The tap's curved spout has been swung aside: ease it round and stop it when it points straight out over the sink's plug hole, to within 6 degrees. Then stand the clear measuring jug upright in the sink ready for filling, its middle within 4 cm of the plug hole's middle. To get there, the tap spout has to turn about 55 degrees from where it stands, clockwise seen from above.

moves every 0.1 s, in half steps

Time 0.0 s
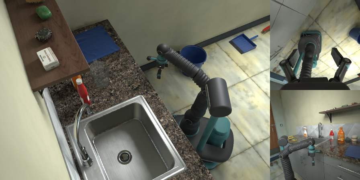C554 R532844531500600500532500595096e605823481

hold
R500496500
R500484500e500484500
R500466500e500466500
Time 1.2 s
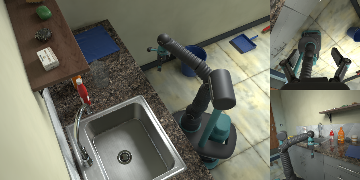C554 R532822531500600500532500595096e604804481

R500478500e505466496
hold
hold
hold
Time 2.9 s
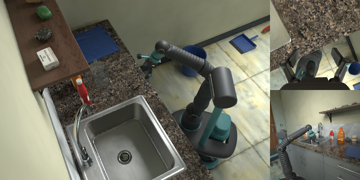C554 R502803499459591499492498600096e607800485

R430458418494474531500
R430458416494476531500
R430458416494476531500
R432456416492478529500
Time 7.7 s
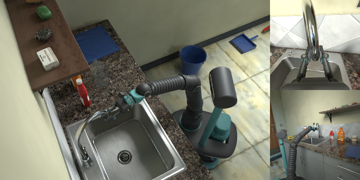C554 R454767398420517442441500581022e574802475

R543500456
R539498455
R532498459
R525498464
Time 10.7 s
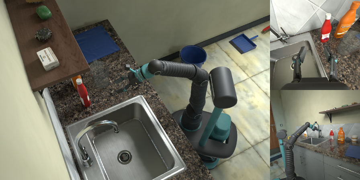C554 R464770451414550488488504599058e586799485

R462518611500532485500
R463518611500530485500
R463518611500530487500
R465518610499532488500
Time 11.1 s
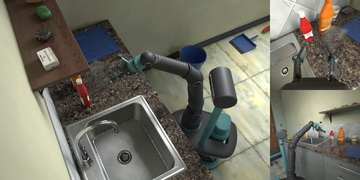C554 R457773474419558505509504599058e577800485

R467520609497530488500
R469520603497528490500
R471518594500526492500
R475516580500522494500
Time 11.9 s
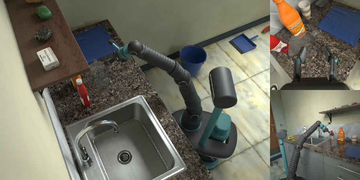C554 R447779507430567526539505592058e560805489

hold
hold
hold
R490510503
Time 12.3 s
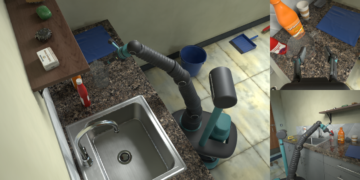C554 R447780508430567527540505592058e560805489

R479522508
R468532513
R465536514
R465536514
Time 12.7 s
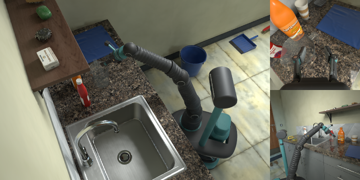C554 R440787511430567527540505592058e558806490

R470530511
R476522509
R483516507
R493510504
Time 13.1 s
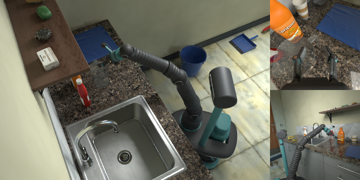C554 R435791513430567527540505592058e556807491

R498504501
hold
R500498500500500500460
R500498500500500500460
R500500500500500500460
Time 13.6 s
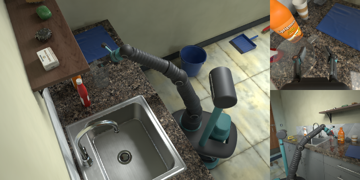C554 R435791513430567527540505592058e556807491

hold
R500500500500500500460
R500498500500500500460
R500500500500500500477
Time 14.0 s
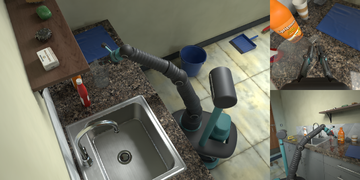C554 R435791513430567527540505592007e556807491

hold
R502498499
R508490498
R518480497
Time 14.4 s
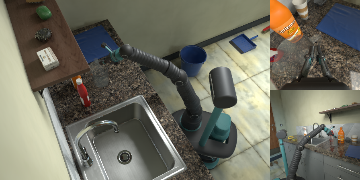C554 R436791512430567527540505592006e556807491

R524472497
R526468497
R524472497
R520476496
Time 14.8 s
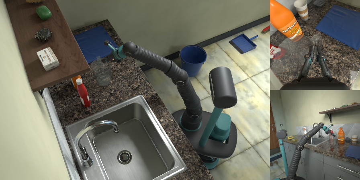C554 R441785512430567527540505592006e557806491

hold
R502496499
hold
hold
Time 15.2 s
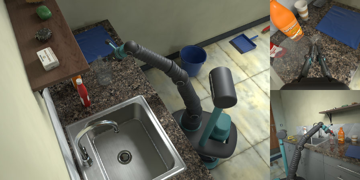C554 R442784511430567527540505592006e557806490

R506496479498496501500
R511494457498492501500
R518490432500486500500
R520492417500482500500
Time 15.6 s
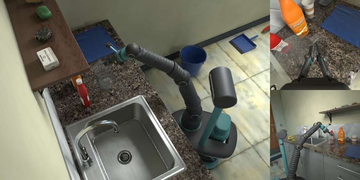C554 R445782501429567522533505594006e560805488

R525488407500480500500
R524492403498480501500
R525494401498478501500
R525494401498478501500
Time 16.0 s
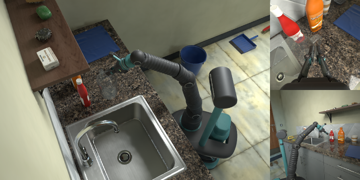C554 R450781480426566511518505598006e567803484

R525494401499478498500
R525498401499478498500
R525500401498478501500
R525504401498478501500
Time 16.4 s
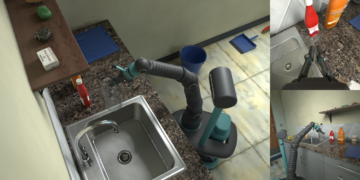C554 R455781459425567499503505600006e571802481

R523512402498478501500
R522520404500478500500
R521528406500478500500
R517538408498478499500
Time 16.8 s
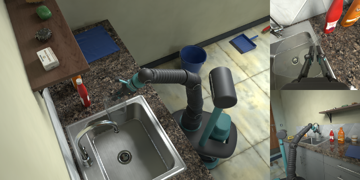C554 R460786438426567488487504599006e575801479

R514548413498480499500
R511556418498482501500
R510562420500482500500
R509564422500482500500
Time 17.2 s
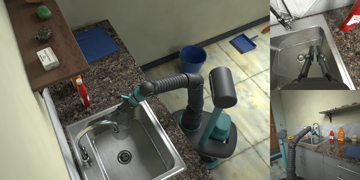C554 R462798421429567478474504597006e578801478

R507568425499484498500
R508568427498484499500
R507572431498484501500
R507574438500486500500
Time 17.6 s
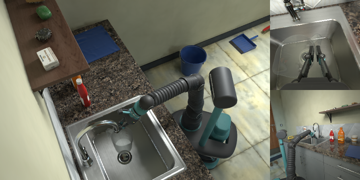C554 R463813405432566470464505593006e579801477

R506574450500490500500
R504572463499492498500
R503564480498494499500
R501554489
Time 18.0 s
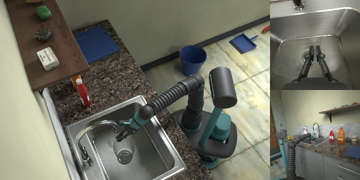C554 R464828398433567466459505591006e579801476

R503538497500498500500
R502528499
R501518502
R501514502
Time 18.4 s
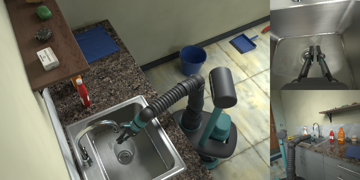C554 R464834398434567466459505591006e579801476

hold
R500502500
hold
hold
R500500500
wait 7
R500500500500500500540
R500500500500500500540
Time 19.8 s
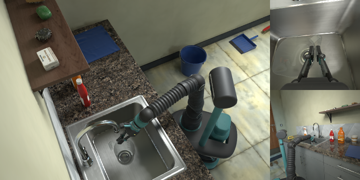C554 R464834398434567466459505591006e580801476

R500500500500500500540
R500500500500500500540
R500500500500500500540
R500498500500500500528
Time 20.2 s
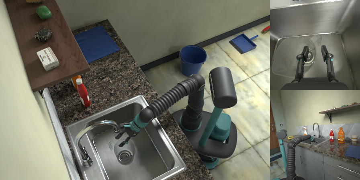C554 R464834398434567466459505591047e579801476

hold
R501500502
R501496502
R503482503
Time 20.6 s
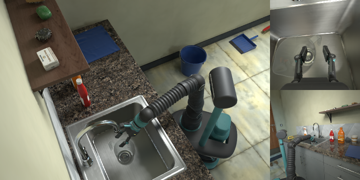C554 R464833398434567466459505591050e580801476

R506464505
R507442508499502498500
R504424513
R506416519500504500500
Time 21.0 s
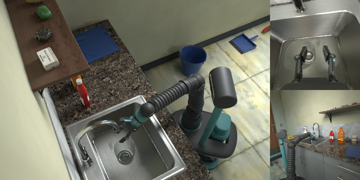C554 R466820400434567467460505591050e580801476

R515416525
R545428526
R571444529
R577452528500498500500
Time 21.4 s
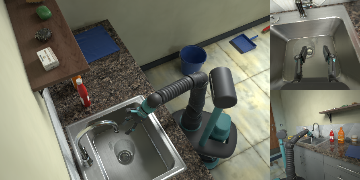C554 R476806406433567468461505592050e585800480

R568458526500498500500
R558466521500498500500
R549470519
R538478516
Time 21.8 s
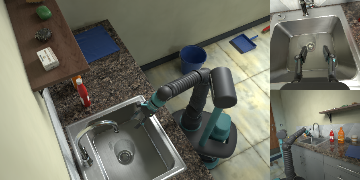C554 R488799411433566467459505591050e594799487

R528484511
R516492504499498498500
hold
hold
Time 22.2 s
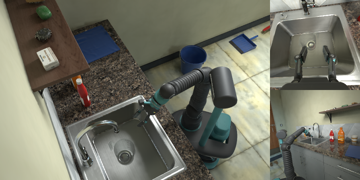C554 R491797411434567466459506591050e596799488

hold
hold
hold
hold
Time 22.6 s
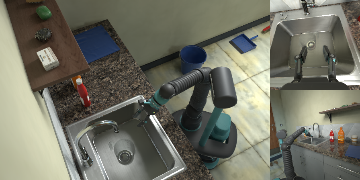C554 R491797411434567466459506591050e596799488

hold
hold
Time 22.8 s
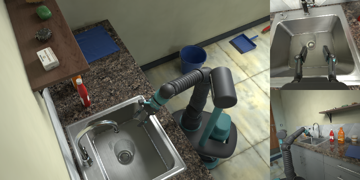C554 R491797411434567466459506591050e596799488

hold
hold
hold
hold
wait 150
done
